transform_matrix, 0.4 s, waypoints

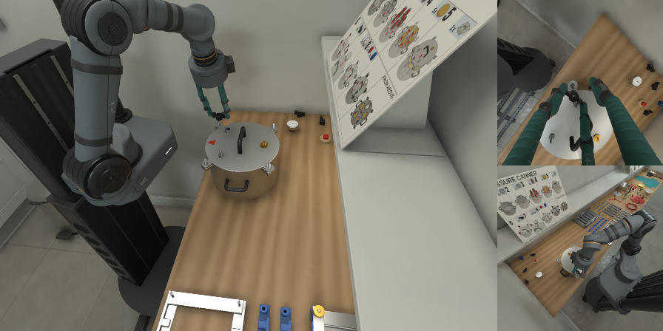R 262 287 200, -2 24 -97, -5 97 24, 54. Base. Camera 626 -389 712, -26 65 -72, 94 34 -4
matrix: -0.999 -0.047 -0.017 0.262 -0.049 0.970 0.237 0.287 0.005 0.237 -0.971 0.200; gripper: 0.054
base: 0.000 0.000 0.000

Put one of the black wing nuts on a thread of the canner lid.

matrix: -0.999 -0.036 -0.013 0.258 -0.038 0.970 0.241 0.291 0.004 0.241 -0.970 0.198; gripper: 0.050
